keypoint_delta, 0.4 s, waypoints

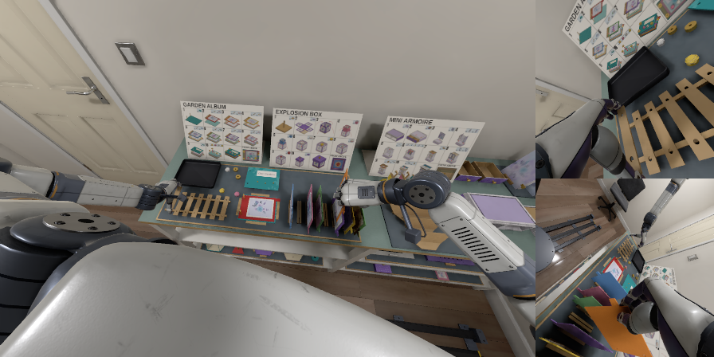R 250 518 270, 6 93 35, -99 3 11, 0, tips 15 41 124, 21 55 125, 2 53 125, -12 49 122, -28 51 110. L -417 706 388, -17 98 -1, 3 -1 -100, 96, tips 15 19 119, 21 -114 120, 4 -112 122, -12 -108 122, -27 -103 103. Base. Head 21 55. Camera 771, 0 82 58, 100 0 0

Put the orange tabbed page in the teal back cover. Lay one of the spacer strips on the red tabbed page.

R500500500t500539477i498472484m503485491r501496498l500500500 L609495494499500501502500501t500498501i500504502m500500500r500499500l499498498 E500500
